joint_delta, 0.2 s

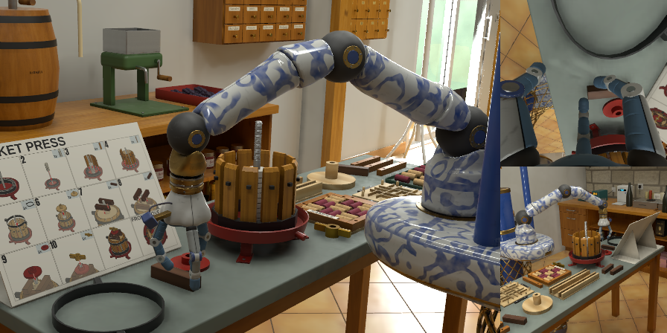R joints -57 57 6 63 -11 61 97, 376 509 74, 6 -4 -100, 85 -53 7, 66, tips 0 -70 147, 23 13 146, -23 13 146. Torso joints 519. Base. Camera -403 1389 572, 57 -78 -25, -80 -59 4

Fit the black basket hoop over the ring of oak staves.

R499501500499500501500499t500500500i500500500m500500500 B497538500
